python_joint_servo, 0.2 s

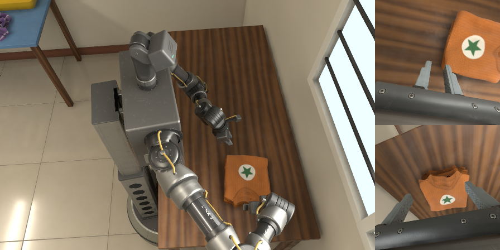R joints 97 71 -116 121 -57 2 60, 395 -371 198, 4 31 -95, -98 21 3, 110. L joints 29 5 -77 122 22 -115 -134, 364 -26 163, 37 -9 -92, -21 -98 1, 26. Torso joints 835. Base. Camera 95 -693 1427, 6 53 -85, 98 -18 -4
right.servo_j([1.687, 1.241, -2.020, 2.115, -0.999, 0.040, 1.046])
right.gripper.move(0.110)
left.servo_j([0.510, 0.088, -1.338, 2.132, 0.392, -2.015, -2.344])
left.gripper.move(0.026)
torso.move(0.835)
base.move(0.000, 0.000, 0.000)

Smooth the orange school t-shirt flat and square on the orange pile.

right.servo_j([1.689, 1.240, -2.019, 2.120, -1.001, 0.038, 1.052])
left.servo_j([0.505, 0.016, -1.366, 2.040, 0.355, -1.998, -2.295])
